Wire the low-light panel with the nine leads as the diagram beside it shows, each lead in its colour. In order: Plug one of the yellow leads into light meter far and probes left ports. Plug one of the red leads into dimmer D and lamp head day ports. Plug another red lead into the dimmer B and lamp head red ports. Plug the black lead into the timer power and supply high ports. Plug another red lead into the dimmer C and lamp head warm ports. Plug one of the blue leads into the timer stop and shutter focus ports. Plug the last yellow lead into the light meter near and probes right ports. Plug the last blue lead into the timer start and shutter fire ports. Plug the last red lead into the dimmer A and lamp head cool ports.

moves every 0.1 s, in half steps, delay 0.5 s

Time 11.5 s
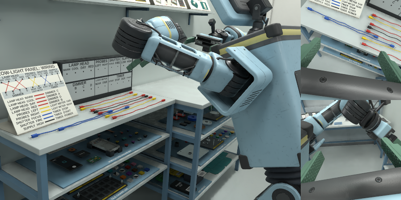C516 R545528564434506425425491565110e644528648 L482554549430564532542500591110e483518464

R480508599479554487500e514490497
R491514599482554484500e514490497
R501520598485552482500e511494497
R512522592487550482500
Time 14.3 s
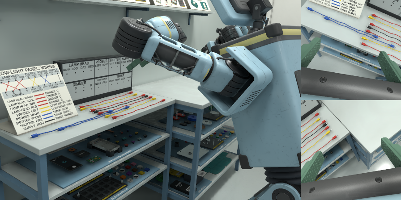C516 R575554643467564569590501543110e659519645 L482553549430564532542500591110e483518464

B513496503
B523493506
B533490509
B542488511
B550486513
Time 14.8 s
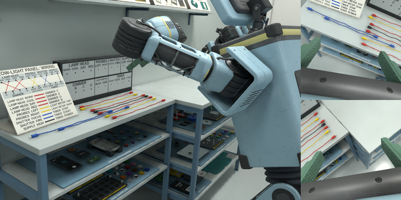C516 R576554643467564569590500543110e659519645 L482553549430564532542500591110e483518464

B556484514
B560483515
B562482516
B563482517
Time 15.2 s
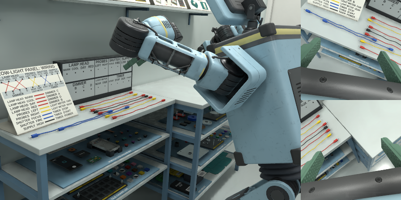C516 R567553653466564569589500545110e649519659 L476553556430564531540500592110e477518473

B562482517
B559483515
B555484514
B549486513
